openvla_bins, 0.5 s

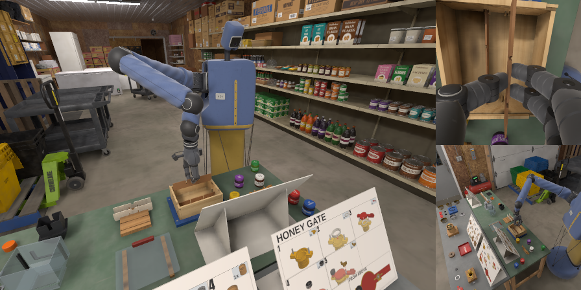R -118 158 936, -2 87 50, -42 -46 78, 0, tips 0 -9 176, 15 10 177, -15 10 177. Base. Camera 1485, -2 -90 -44

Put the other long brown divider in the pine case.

130 157 142 126 127 125 0 128 128 128 128 128 128 128 128 128 128 128 128
